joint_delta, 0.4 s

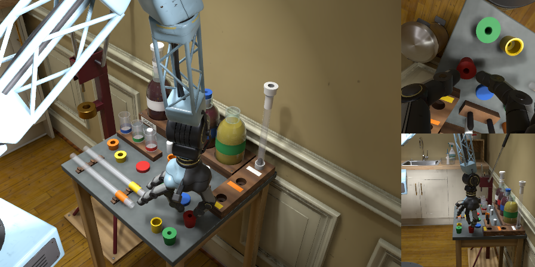R joints 28 44 9 126 -32 12 -90, 533 -170 66, 1 0 -100, -18 98 0, 25, tips 0 -25 176, 30 124 157, 0 23 178, -30 124 157. Torso joints 556. Camera -108 -548 935, 68 37 -63, 49 -87 1

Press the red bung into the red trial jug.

R491513490497496488505501t500500500i500501500m500500500r500500500
